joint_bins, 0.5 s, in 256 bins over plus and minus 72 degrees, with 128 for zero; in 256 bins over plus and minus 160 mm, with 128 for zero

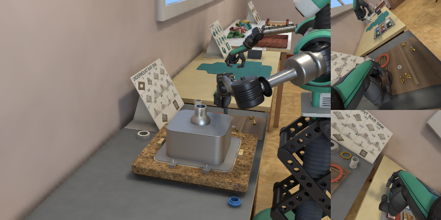R joints 76 104 -80 123 71 -48 33, 416 -430 984, 1 1 -100, 100 -10 0, 13, tips 17 27 107, 17 67 108, 6 43 74, -10 40 66, -21 39 59. L joints 72 39 -89 110 73 -47 -7, 393 -26 871, -1 0 -100, -22 98 0, 13, tips 17 -27 106, 17 -67 108, 7 -43 74, -10 -40 66, -21 -39 59. Torso joints 288. Base. Camera 144 1618 1513, 29 -89 -36, -95 -31 0

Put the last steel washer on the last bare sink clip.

128 128 128 128 128 128 128 36 128 128 128 128 128 128 128 128 128 128 128 128 128 128 128 119 102 122 103 130 132 109 35 128 128 128 128 128 128 128 128 128 128 128 128 128 128 128 128 128 128 128
